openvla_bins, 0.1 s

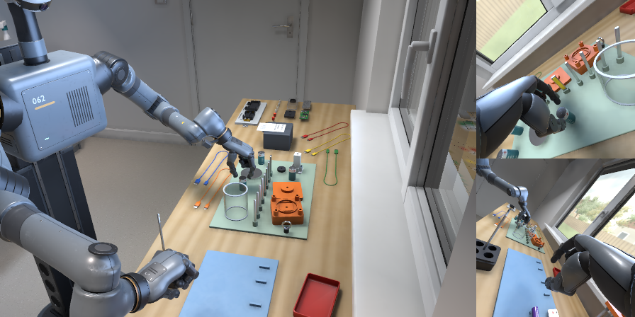R -116 252 819, 33 55 76, 54 -78 33, 18, tips 17 23 123, 26 70 125, 6 44 75, -13 40 67. L 16 52 1378, 6 87 49, -99 0 11, 18, tips 17 -23 123, 26 -70 125, 6 -44 75, -13 -40 67. Base. Camera 797, -3 -87 -49

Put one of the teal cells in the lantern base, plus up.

128 128 128 128 128 128 47 128 128 128 128 128 128 128 128 128 128 128 128 128 131 129 128 128 128 47 128 128 128 128 128 128 128 128 128 128 128 128 128 128 128
